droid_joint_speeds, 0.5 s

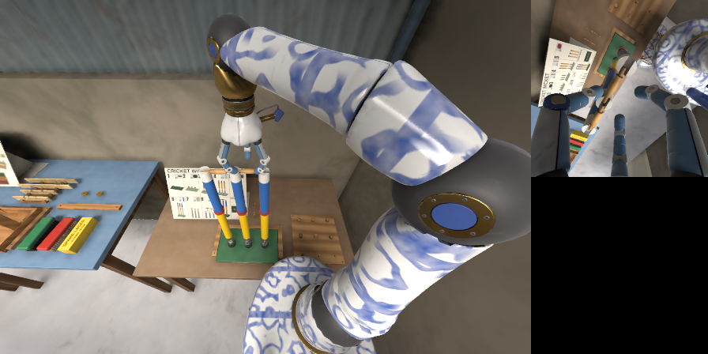R joints 51 10 99 87 -10 94 -132, 345 210 598, 0 0 -100, -100 1 0, 51, tips 0 -35 146, 29 16 147, -28 17 147. Torso joints 576. Base. Camera 19 152 918, 66 2 -75, 2 -100 0

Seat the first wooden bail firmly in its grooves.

[-1.03, 0.05, -0.52, -0.20, -0.05, 0.11, 0.47, 0.51, 0.000, -0.004, 0.000, 0.003, 0.002, 0.000, -0.004, 0.002, 0.000, 0.000, 0.000, 0.000, 0.000]
